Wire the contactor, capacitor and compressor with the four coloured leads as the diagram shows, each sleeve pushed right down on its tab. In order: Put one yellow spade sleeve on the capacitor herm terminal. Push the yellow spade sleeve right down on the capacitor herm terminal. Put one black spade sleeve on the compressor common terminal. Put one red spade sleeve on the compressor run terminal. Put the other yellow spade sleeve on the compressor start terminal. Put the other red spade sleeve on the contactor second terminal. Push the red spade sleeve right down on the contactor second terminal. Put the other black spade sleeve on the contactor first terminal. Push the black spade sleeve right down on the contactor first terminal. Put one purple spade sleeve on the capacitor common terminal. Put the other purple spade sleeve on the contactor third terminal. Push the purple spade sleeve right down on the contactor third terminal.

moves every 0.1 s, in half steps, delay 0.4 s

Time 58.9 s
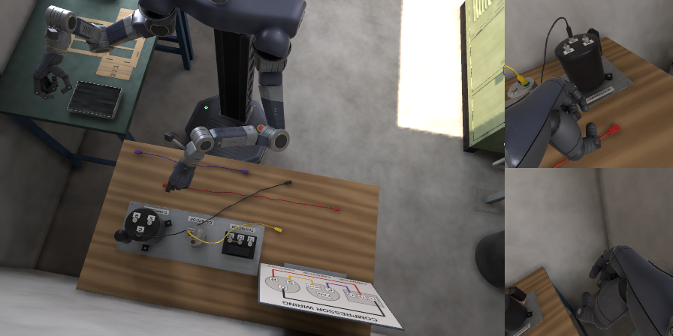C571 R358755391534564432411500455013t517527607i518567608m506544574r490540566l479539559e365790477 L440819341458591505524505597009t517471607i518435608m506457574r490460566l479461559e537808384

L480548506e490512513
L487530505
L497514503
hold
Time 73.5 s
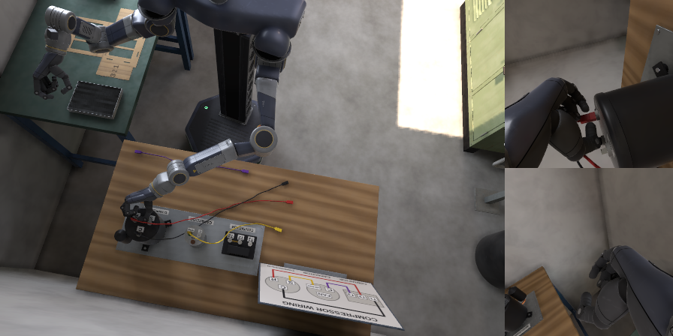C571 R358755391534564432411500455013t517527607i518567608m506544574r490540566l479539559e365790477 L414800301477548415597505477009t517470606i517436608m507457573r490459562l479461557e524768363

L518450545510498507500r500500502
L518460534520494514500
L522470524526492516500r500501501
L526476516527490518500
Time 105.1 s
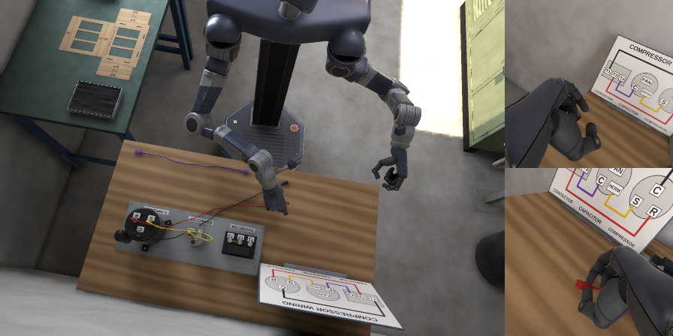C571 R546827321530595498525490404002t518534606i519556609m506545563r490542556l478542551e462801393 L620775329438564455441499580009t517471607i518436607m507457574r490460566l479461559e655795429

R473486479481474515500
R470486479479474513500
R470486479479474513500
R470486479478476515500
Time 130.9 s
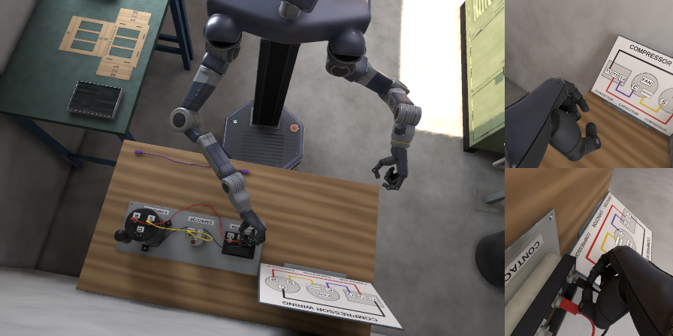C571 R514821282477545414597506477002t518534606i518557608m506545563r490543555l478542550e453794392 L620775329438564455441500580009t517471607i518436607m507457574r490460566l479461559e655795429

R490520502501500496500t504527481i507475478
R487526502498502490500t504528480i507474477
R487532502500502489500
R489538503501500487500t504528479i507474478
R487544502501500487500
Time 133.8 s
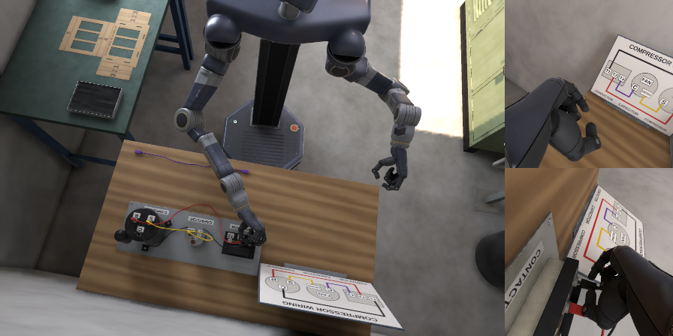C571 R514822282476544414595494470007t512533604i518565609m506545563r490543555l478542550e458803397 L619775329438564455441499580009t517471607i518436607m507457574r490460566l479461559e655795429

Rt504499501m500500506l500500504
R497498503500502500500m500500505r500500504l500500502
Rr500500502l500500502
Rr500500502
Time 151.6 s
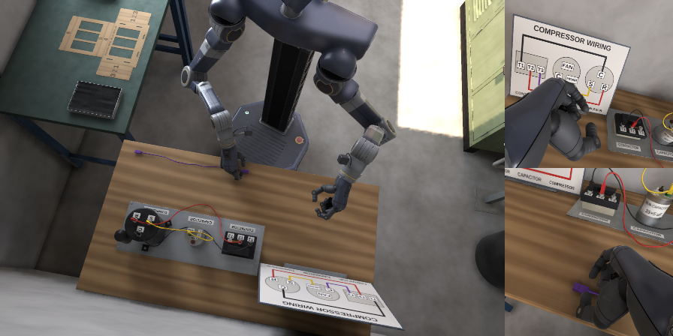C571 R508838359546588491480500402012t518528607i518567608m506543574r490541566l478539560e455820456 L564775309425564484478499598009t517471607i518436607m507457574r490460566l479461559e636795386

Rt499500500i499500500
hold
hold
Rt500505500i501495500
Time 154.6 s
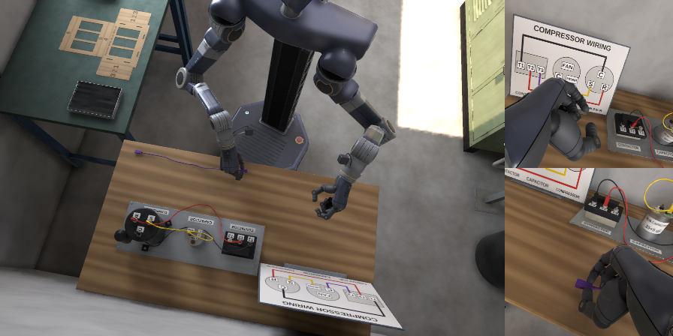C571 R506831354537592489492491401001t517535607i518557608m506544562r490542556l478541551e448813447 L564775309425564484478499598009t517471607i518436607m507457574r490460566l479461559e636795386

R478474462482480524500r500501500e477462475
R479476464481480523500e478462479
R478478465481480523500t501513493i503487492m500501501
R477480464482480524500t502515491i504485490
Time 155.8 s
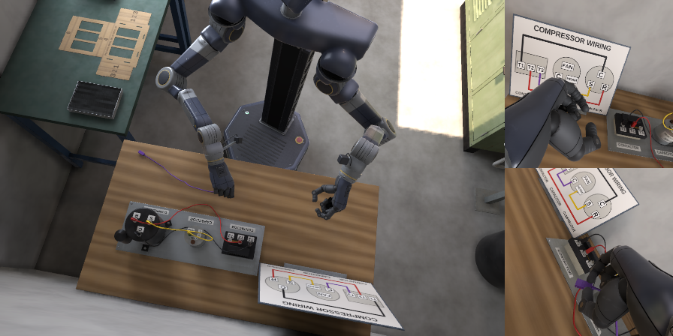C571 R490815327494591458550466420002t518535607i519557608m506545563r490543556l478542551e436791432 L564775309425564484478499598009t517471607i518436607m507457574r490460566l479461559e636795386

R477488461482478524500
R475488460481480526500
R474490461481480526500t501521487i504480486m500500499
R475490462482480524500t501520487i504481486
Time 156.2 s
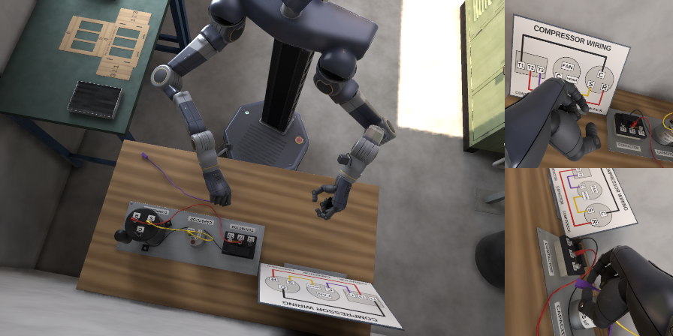C571 R484812317485582445568468433001t519535607i518557608m506545563r490543556l478542551e434782428 L564775309425564484478499598009t517471607i518436607m507457574r490460566l479461559e636795386

R477490461482480524500t500516490i503485489r500501499
R475490460481478526500t500511494i502489493m500500499l500501499
R475494460481478526500
R475496460481480526500
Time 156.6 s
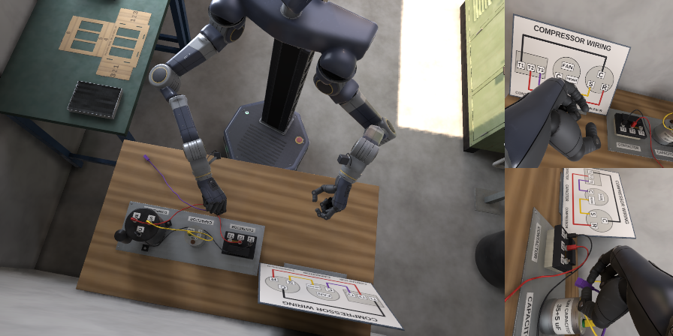C571 R478810307480571432582475449001t519535607i519557608m506546563r490543556l478542551e436778424 L564775309425564484478499598009t517471607i518436607m507457574r490460566l479461559e636795386

R477498461484482523500m500500501l500499501
R479500467486484520500
R485502475490490513500
R491504483
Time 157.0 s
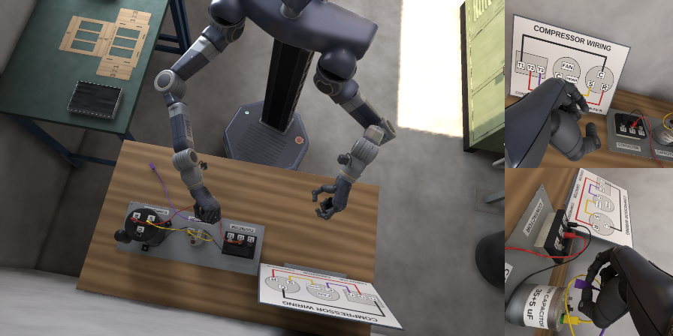C571 R473808297479557420593486466001t518535607i522556608m506545562r490543555l478543550e443783419 L564775309425564484478499598009t517471607i518436607m507457574r490460566l479461559e636795386

R494502492
hold
hold
hold
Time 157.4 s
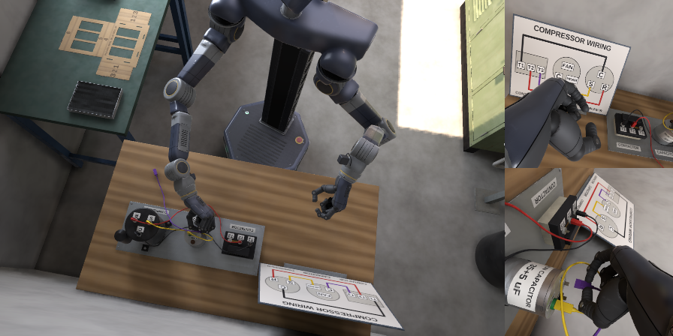C571 R469808289481548414597495475001t518535607i522556608m506546562r490544555l478542551e450784414 L564775309425564484478499598009t517471607i518436607m507457574r490460566l479461559e636795386

hold
hold
hold
R499502504496498496500
R499506504493498490500
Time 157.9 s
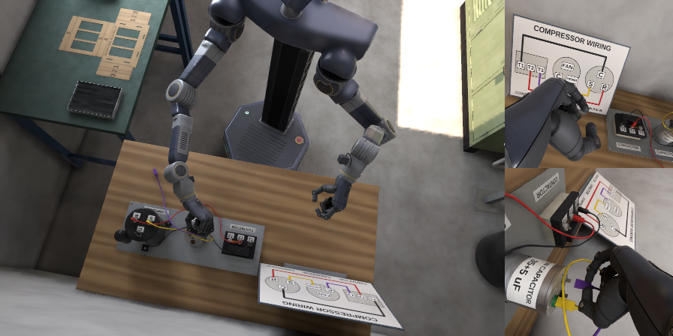C571 R468809288481548414597495475001t518535607i522556608m506546562r490544555l477542551e450783414 L564775309425564484478499598009t517471606i518436607m507457574r490460566l479461559e636795386

R499508504494498492500
R499504504497500497500
R499504504
R499504504
R496508504t501512494i499488493r500500501l501500500
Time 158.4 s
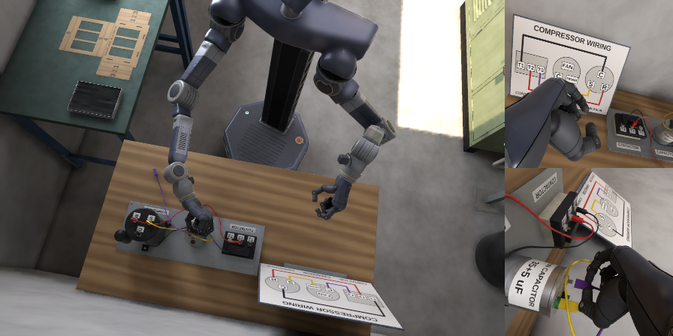C571 R468810288484546412597490477001t518535607i522556608m506546562r490544555l478542551e452786414 L564775309425564484478499598009t517471607i518436607m507457574r490460566l479461559e636795386

R493512504t502515492i500486491
R492516503t502517490i500484489
R490516502t503519488i502481487
R490514502t505521487i505479485
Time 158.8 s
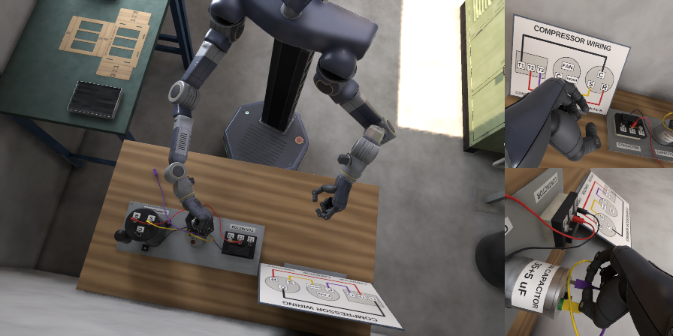C571 R468811288484545412597490477001t518535606i522557608m506546562r490544555l478542551e452787415 L564775309425564484478499598009t517471607i518436607m507457574r490460566l479461559e636795386

Rt505522485i505477483
hold
hold
R487522502500500494500t507527480i507473478
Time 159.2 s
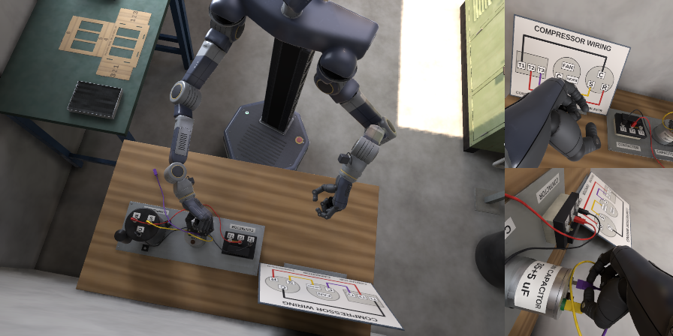C571 R468811289484545412597489477001t515535606i519558609m506546562r490543556l478542551e452787414 L564775309425564484478500598009t517471607i518436607m507457574r490460566l479461559e636795386

R486530503498500487500t507528479i507473477
R485536505498502487500i507472476
R483542503498502487500
R484546502500500486500
R487548502501500487500t509523483i508469475
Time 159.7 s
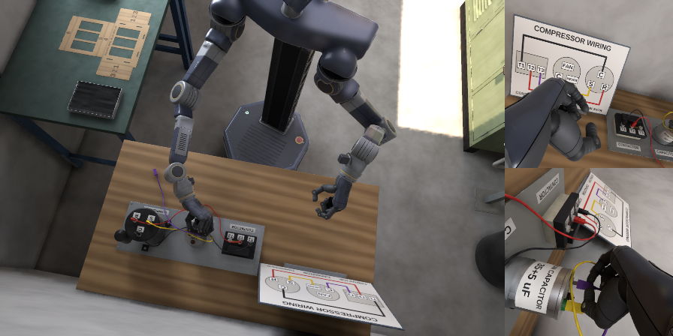C571 R468812289485544412596486477001t514536606i518558609m506546562r490543556l478542551e453789414 L564775309425564484478500598009t517471607i518436607m507457574r490460566l479461559e636795386

R492544503501500493500
R492542503
hold
hold
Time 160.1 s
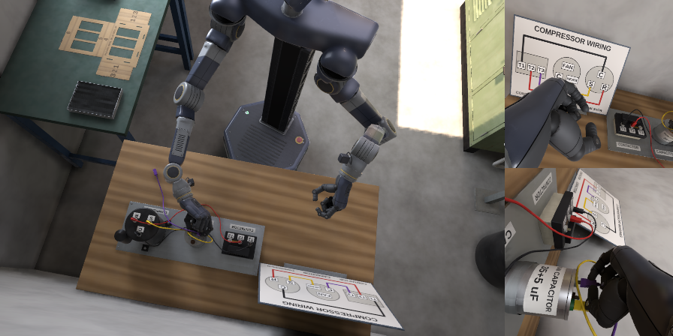C571 R467814289489543410594476477000t511542602i518562610m506546562r490543556l478542551e456791414 L564774309425564484478500598009t517471607i518436607m507457574r490460566l479461559e636795386

R492542503
R492546503
R492548503
R492550503t512520487
R492552503
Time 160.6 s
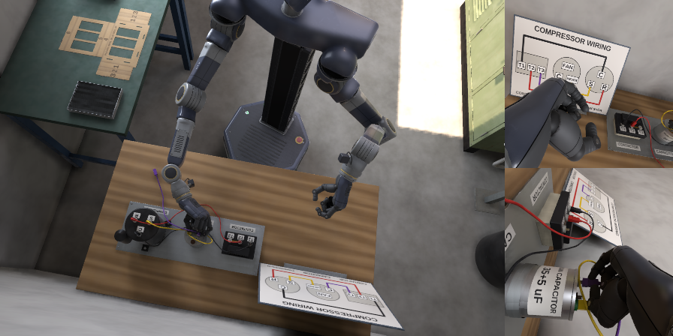C571 R467814289491542410594473478000t510542602i518562610m506546562r490543556l478542551e456791414 L564774309425564484478500598009t517471607i518436607m507457574r490460566l479461559e636795386

R492554503
hold
hold
hold
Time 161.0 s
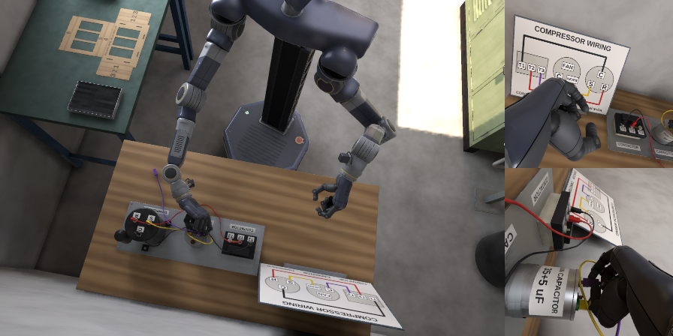C571 R467815289491542410594473478000t509543601i517563610m506546562r490543556l478542551e457792414 L564774310425564484478500598009t517471607i518436607m507457574r490460566l479461559e636795386

R496532502507498504500
R500520500507498507500e492492500
R501510499506500508500
R504500498504498510500
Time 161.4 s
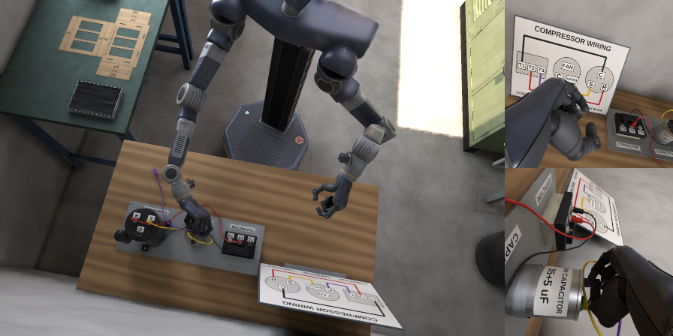C571 R467816289490542410594473478000t509543602i517563610m506546562r490544556l478542551e457792414 L564774310425564484478500598009t517471607i518436607m507457574r490460566l479461559e636795386

R508490497503498508500
R511482497502498507500
R510482498
R510484498499498501500t508522484
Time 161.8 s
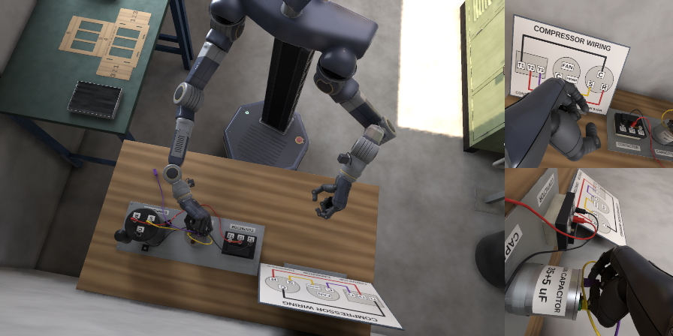C571 R467815289488544411595478476000t511542602i518563610m506546562r490544556l478542551e454790415 L563775309425564484478500598009t517471607i518436607m507457574r490460566l479461559e636795386

hold
hold
R507494501i507471476
R506500503t506517489i505476482m500499503r500499501l500499501
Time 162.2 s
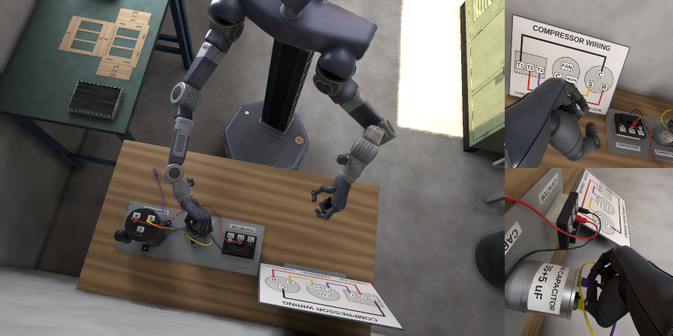C571 R467815289486545412596483476000t514540604i518561610m506546562r490544556l478542551e453790415 L563775309425564484478499598009t517471607i518436607m507457574r490460566l479461559e636795386

R506502503t505503499i502490493m500499506r500499504l501498505
Rt504493504i500502498m500499509r500496507l500499506
R503502503t504492504i499504498m500500506r500498508l501498507
R499504504t505492503i499505498m500500503r500499505
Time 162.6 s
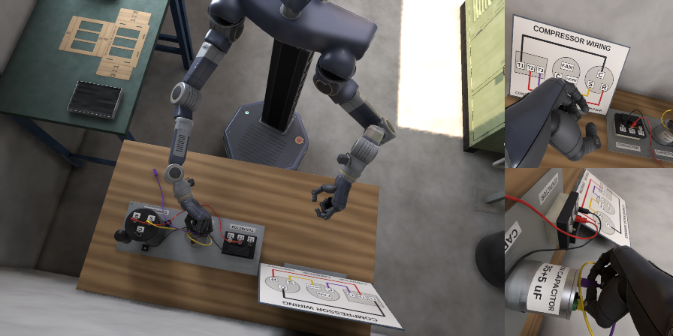C571 R467815289486545412596483476000t514539604i518560610m506545563r490543556l478542551e453790415 L563775309425564484478499598009t517471607i518436607m507457574r490460566l479461559e636795386

R496504502i499503500m500500502r500500502
Rt503495501m500500502r500500501l500500501
Rm500500502r500500501
Rt501496501
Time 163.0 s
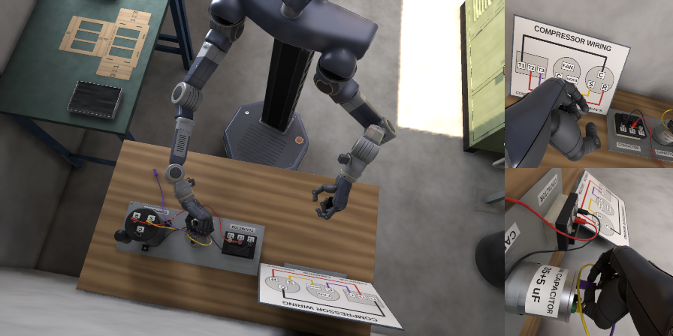C571 R468814289487545411596483477005t516533606i518562608m506544571r490540564l479539558e454790415 L564775309425564484478500598009t517471607i518436607m507457574r490460566l479461559e636795386

Ri500499500m500500501
R494502503t500495502i500501500
R495500509
R496500516t499496502
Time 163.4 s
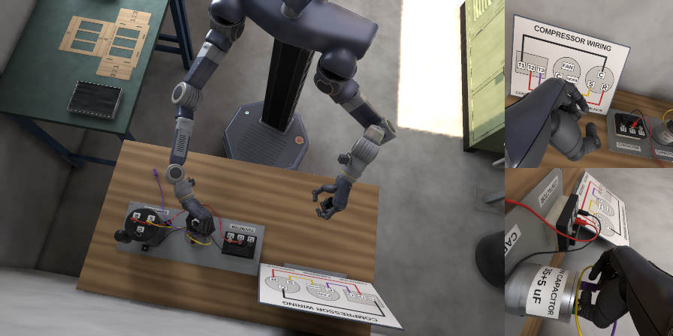C571 R468815289487545412596483477009t519530606i518564608m506544573r490540566l479539560e454790415 L564775309425564484478499598009t517471607i518436607m507457574r490460566l479461559e636795386

R499498527500500500500
R504494540t499501500
R504492554t499503499e461520546
R501490562500500497500
R494488561505504486500
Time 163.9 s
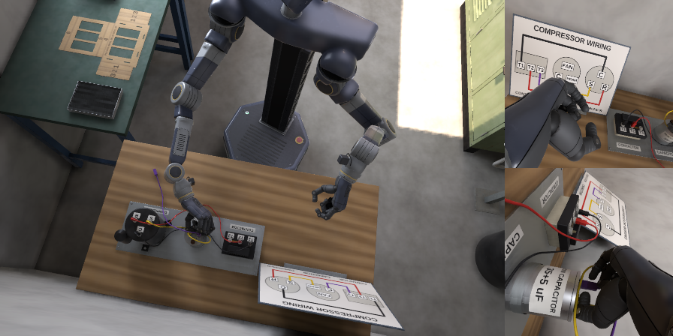C571 R468815291487545412596483477013t519526607i518565608m506544574r490540566l479539560e451792418 L563775308425564484478499598009t517471607i518436607m507457574r490460566l479461559e636795386

R487484557509508476500
R480480553514510471500
R477478550515510470500
R476478549513512469500e470494540
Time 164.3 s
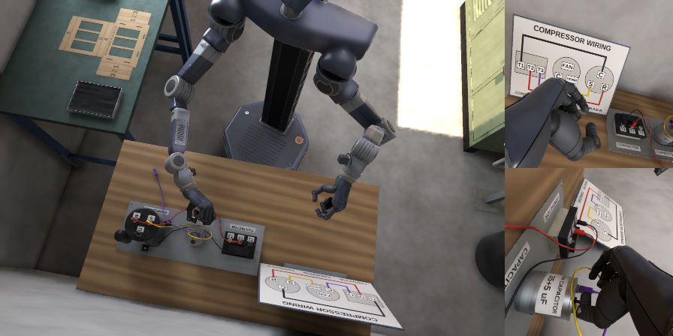C571 R468814302487546412595481476011t518528607i518565608m506544574r490540566l479539560e443797430 L564775309425564484478499598009t517471607i518436607m507457574r490460566l479461559e636795386

R476480546513512469500
R473478546515514470500
R473478546515514470500
R473478546514516471500
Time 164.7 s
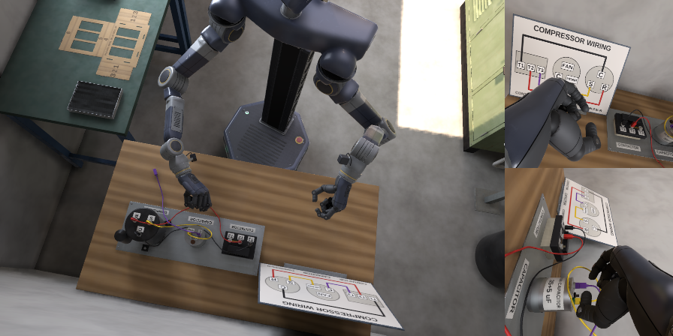C571 R464810314491556418586463466011t517529607i518565608m506544574r490540566l479539560e436797440 L564775309425564484478499598009t517471607i518436607m507457574r490460566l479461559e636795386

R471478544514516471500e473480543
R471476544514518471500
R471478544512518473500
R471478544512520473500
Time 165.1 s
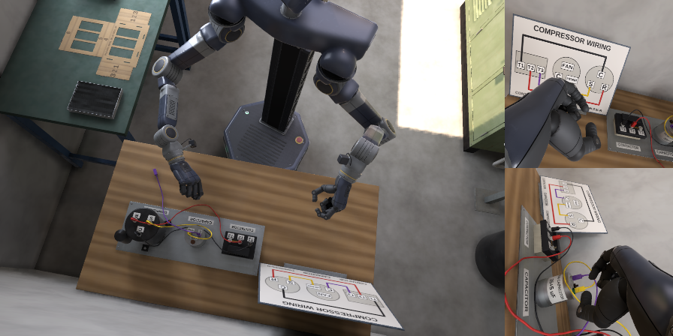C571 R459806324497566425572449452011t517529607i518565608m506544574r490540566l479539560e430795450 L564775309425564484478499598009t517471607i518436607m507457574r490460566l479461559e636795386

R470478543512520473500
R470478543512520473500e475460543
R473478543512522473500
R471478544512522473500
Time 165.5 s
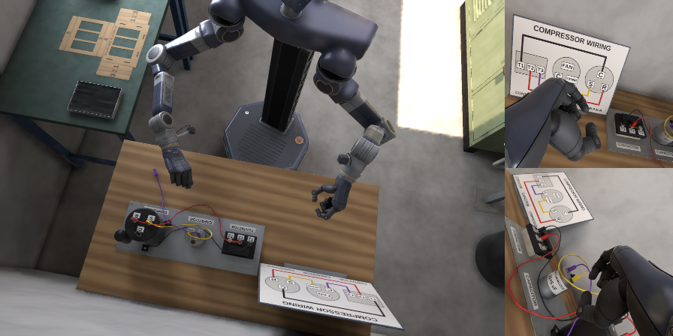C571 R453801334502573431552441439011t517529607i518565608m506544574r490540566l479539560e424790461 L563775309425564484478499598009t517471606i518436607m507457574r490460566l479461559e636795386

R470478543512522473500
R470478543511522474500
R470478543511524474500
R470478543509524473500
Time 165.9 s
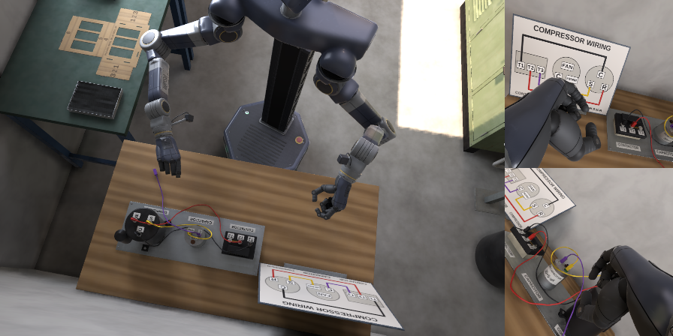C571 R446797343507578437528438427011t517529607i518565608m506544574r490540566l479539560e420780471 L563775309425564484478499598009t517471607i518436607m507457574r490460566l479461559e636795386

R471478542508526474500
R470480543508526474500
R470478543508526474500
R470480543508526474500e506496537
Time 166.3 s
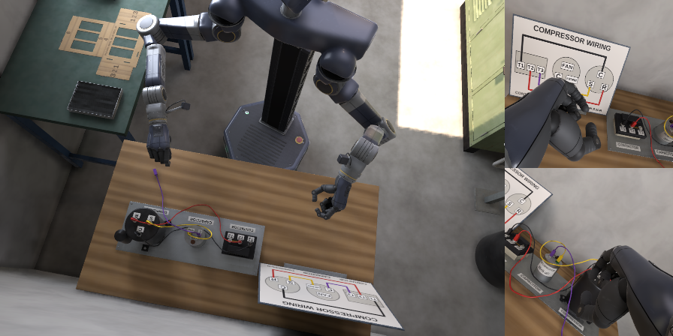C571 R440792353512581442502441419011t517529607i518565608m506544574r490540566l479539560e419776481 L563775309425564484478499598009t517471607i518436607m507457574r490460566l479461559e636795386

R470480543506526473500
R468480542505526474500
R470480543505526474500
R470480543504526476500
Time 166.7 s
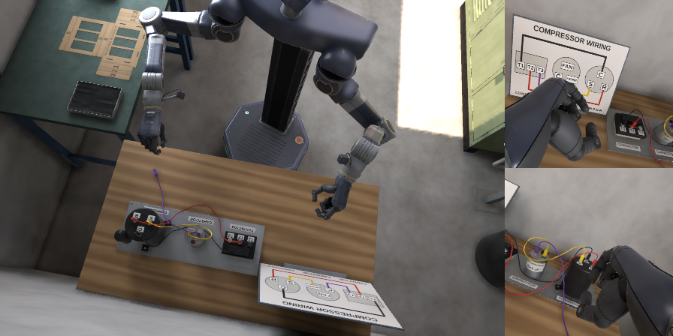C571 R433788362516581444475448418011t517529607i518565608m506544574r490540566l479539560e421776490 L563775309425564484478499598009t517471607i518436607m507457574r490460566l479461559e636795386

R471482542504526476500
R470482540502528474500e509496525
R470482540502528474500e509496528
R471484542499526475500e512496528
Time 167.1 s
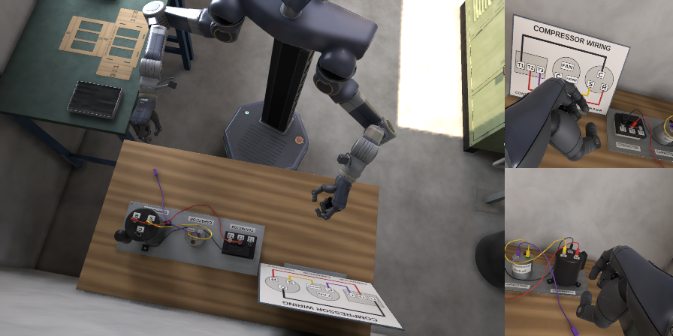C571 R426783371521579443449459424011t517529607i518565608m506544574r490540566l479539560e423777497 L563775309425564484478499598009t517471607i518436607m507457574r490460566l479461559e636795386

R471484542499526475500
R471484542499526475500
R470484540499526475500
R470486540498526476500
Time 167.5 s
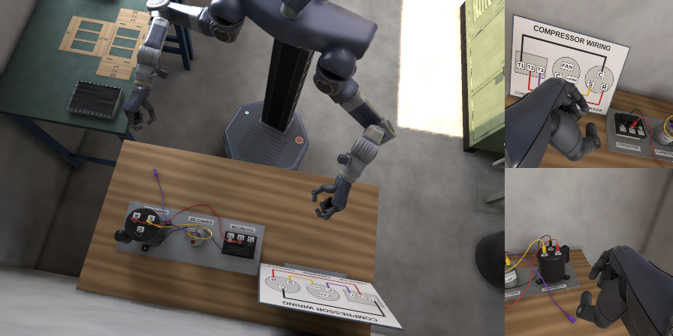C571 R420779380524576439428472437011t517529607i518565608m506544574r490540566l479539560e426776503 L563775309425564484478499598009t517471607i518436607m507457574r490460566l479461559e636795386

R471488539495526476500
R475490537495522479500e513498521
R478494534497516483500
R482500524500508492500
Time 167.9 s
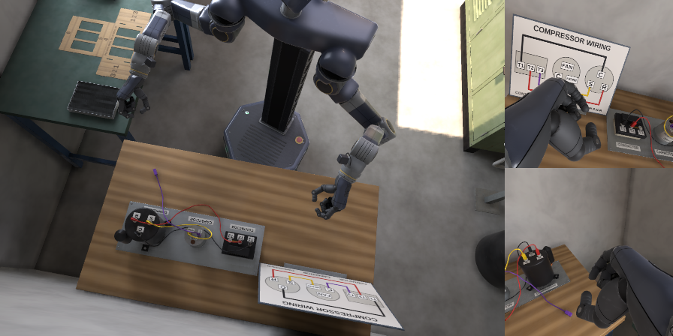C571 R413776389525570433412487454011t517529607i518565608m506544574r490540566l479539560e429776508 L563775309425564484478500598009t517471606i518436607m507457574r490460566l479461559e636795386

R489504514500502497500
R496502507
hold
hold
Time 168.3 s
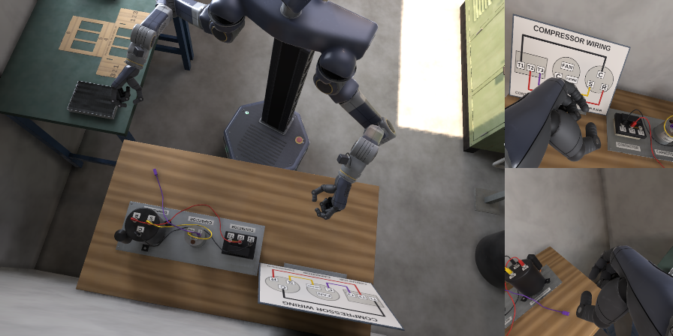C571 R407774396524564427405499468011t517529607i518565608m506544574r490540566l479539560e432777512 L563775309425564484478500598009t517471607i518436607m507457574r490460566l479461559e636795386

hold
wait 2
R503500500
hold
hold
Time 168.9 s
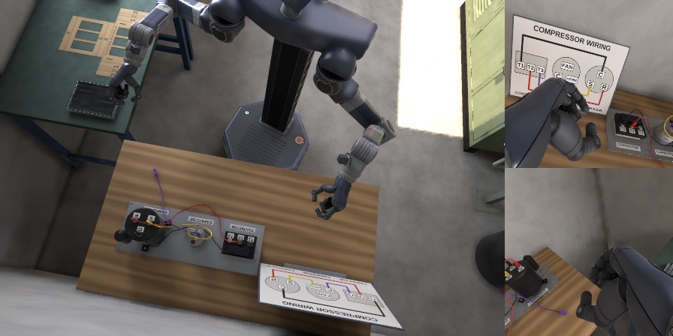C571 R406775397525564427405500468011t517529607i518565608m506544574r490540566l479539560e432777513 L563775309425564484478500598009t517471607i518436607m507457574r490460566l479461559e636795386

hold
B504499498
B515497494
B529495489
B537493486
B537493487
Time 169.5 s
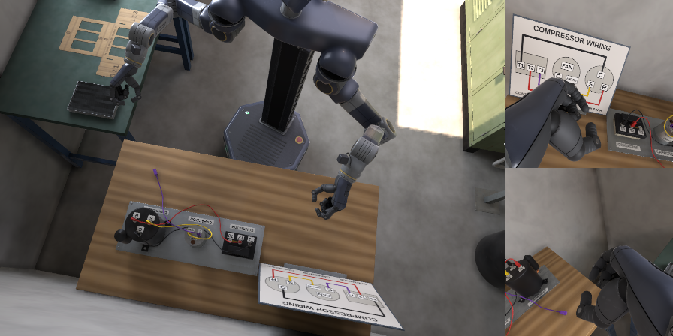C571 R407775397525564427405500468011t517529607i518565608m506544574r490540566l479539560e432777513 L563775309425564484478500598009t517471607i518436607m507457574r490460566l479461559e636795385

B528495490
B513498495
hold
hold
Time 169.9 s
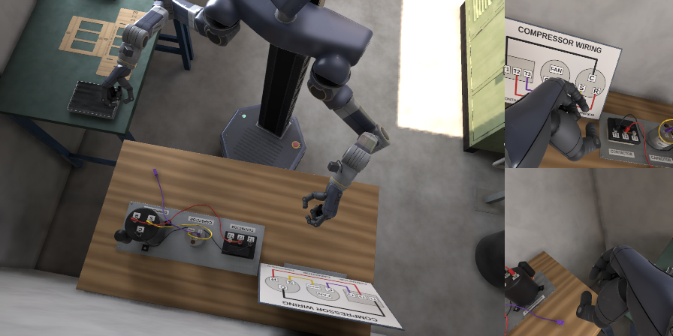C571 R396775392522564427404500471011t517529607i518565608m506544574r490540566l479539560e425777506 L550775298425564486482499598009t517471607i518436607m507457574r490460566l479461559e623795371

hold
R496504493
hold
hold
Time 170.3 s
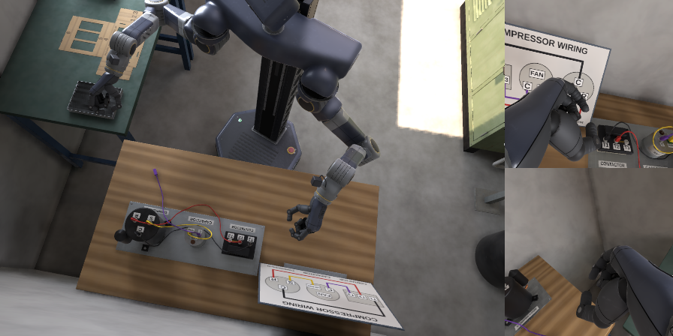C571 R392775390521564426404500472011t517529607i518565608m506544574r490540566l479539560e424778505 L544774295424564487483500599009t517471607i518436607m507457574r490460566l479461559e621795368

hold
hold
hold
L490498504t500502500i500498500
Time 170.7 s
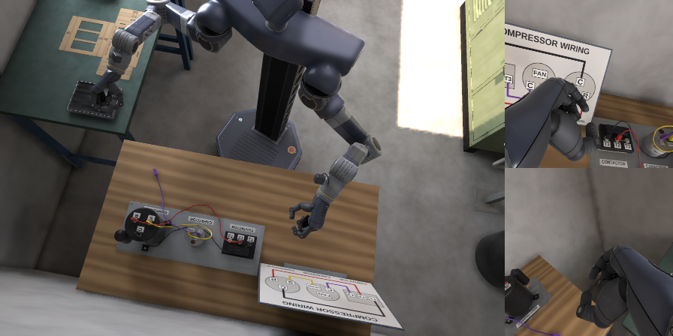C571 R391775389521564426404500472011t517529607i518565608m506544574r490540566l479539560e423777504 L544775294425564487483499599009t517471606i518436607m507457574r490460566l479461559e620795367

L478498509
L464502518499506499500
L452510524497514497500
L438520530497518494500e485504483
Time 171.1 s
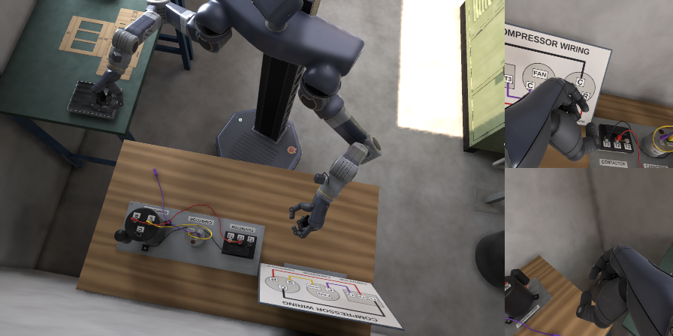C571 R392775390521564426404500472011t517529607i518565608m506544574r490540566l479539560e423777504 L544775294424564487483500599009t517471606i518436607m507457574r490460566l479461559e620795367

L426526534497522494500e483502481
L417530537496526493500e475506476
L413534539496528493500e470508474
L412536537496528493500e468506472
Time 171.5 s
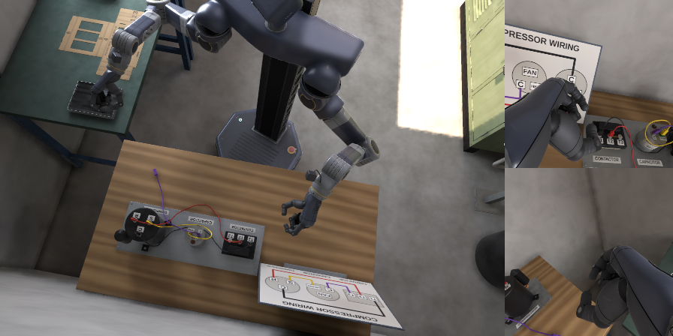C571 R392775390521564426404500472011t517529607i518565608m506544574r490540566l479539560e423778504 L535776298425565492490501599012t517472606i518434608m507457574r490460566l479461559e618796364

L413538539496528493500e464506471
L413538539496528493500e461504468
L413538539496528493500e458502468
L413538539496528493500e454500467
